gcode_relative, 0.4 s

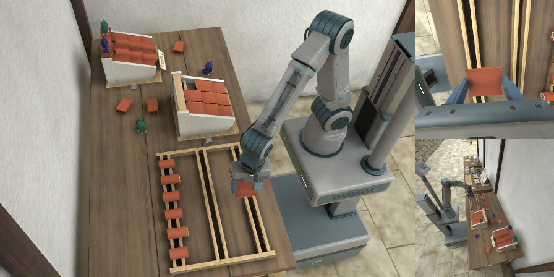R 423 196 103, 6 1 -100, 100 -5 6, 65. Base. Camera 690 795 1169, -14 -60 -79, -97 23 1

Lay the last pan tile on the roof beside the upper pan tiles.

G91 G1 X9.7 Y-90.5 Z16.5 A-0.4 B-3.1 C-0.4 S53.8
